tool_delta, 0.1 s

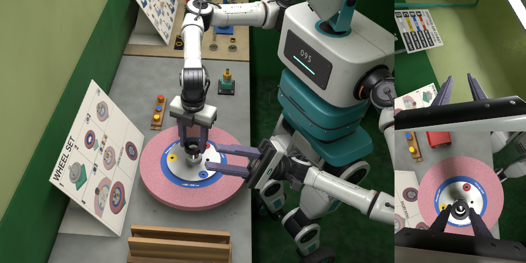R -8 929 849, 0 100 0, 91 0 -41, 55. L 47 740 637, -88 -43 -20, 38 -89 24, 45. Base. Camera 1102, 0 71 70, 100 -1 0

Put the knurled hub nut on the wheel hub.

R500500502500500500490 L500500500 B500500500
